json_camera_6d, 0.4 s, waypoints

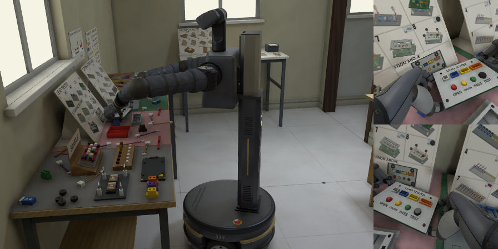R -362 -82 2105, -1 100 -8, -99 0 13, 29, tips 15 16 124, 15 78 125, 6 43 75, -10 40 66, -22 39 60. L -384 -22 1944, 10 71 70, 99 1 -14, 30, tips 15 -16 124, 15 -78 125, 6 -44 74, -10 -40 65, -22 -39 60. Base. Camera 659, -4 -94 -35
{"right": {"position": [-0.362, -0.082, 2.105], "rotation": [-0.126, -0.076, -0.989, -0.992, 0.001, 0.126], "gripper": 0.029, "thumb": [0.015, 0.016, 0.124], "index": [0.015, 0.078, 0.125], "middle": [0.006, 0.043, 0.075], "ring": [-0.010, 0.040, 0.066], "little": [-0.022, 0.039, 0.060]}, "left": {"position": [-0.384, -0.022, 1.944], "rotation": [0.106, -0.708, 0.698, 0.990, 0.007, -0.143], "gripper": 0.030, "thumb": [0.015, -0.016, 0.124], "index": [0.015, -0.078, 0.125], "middle": [0.006, -0.044, 0.074], "ring": [-0.010, -0.040, 0.065], "little": [-0.022, -0.039, 0.060]}, "base": [0.000, 0.000, 0.000]}

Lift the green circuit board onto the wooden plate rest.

{"right": {"position": [-0.361, -0.085, 2.110], "rotation": [-0.122, -0.079, -0.989, -0.992, 0.004, 0.122], "gripper": 0.030, "thumb": [0.017, 0.015, 0.125], "index": [0.015, 0.077, 0.126], "middle": [0.006, 0.043, 0.074], "ring": [-0.010, 0.040, 0.065], "little": [-0.021, 0.038, 0.060]}, "left": {"position": [-0.385, -0.021, 1.937], "rotation": [0.108, -0.712, 0.694, 0.989, 0.006, -0.147], "gripper": 0.030, "thumb": [0.017, -0.016, 0.124], "index": [0.015, -0.078, 0.125], "middle": [0.006, -0.044, 0.075], "ring": [-0.011, -0.040, 0.066], "little": [-0.021, -0.039, 0.060]}, "base": [0.000, 0.000, 0.000]}
